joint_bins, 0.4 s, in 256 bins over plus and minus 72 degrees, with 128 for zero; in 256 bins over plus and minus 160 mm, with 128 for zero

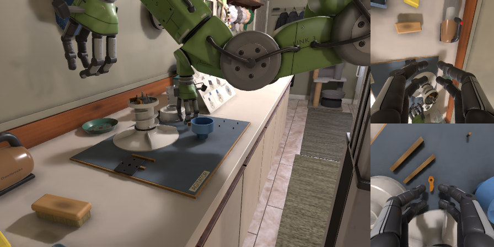R joints -2 -14 58 59 133 130 -7, 488 -179 956, -1 0 -100, -79 61 1, 23, tips 18 -20 146, 18 20 147, -18 21 146, -18 -20 146. L joints 17 -33 96 75 130 145 -70, 491 288 1233, 47 0 -88, 88 0 47, 16, tips 19 16 146, 18 -16 146, -18 -16 146, -18 16 146. Torso joints 847. Base. Camera 50 659 1299, 44 -82 -36, -89 -46 -3

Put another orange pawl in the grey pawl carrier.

128 129 124 128 131 123 131 41 128 127 129 128 131 129 128 130 129 128 126 129 128 128 128 128 128 128 128 34 128 128 128 128 128 128 128 128 128 128 128 128 128 128 128 128
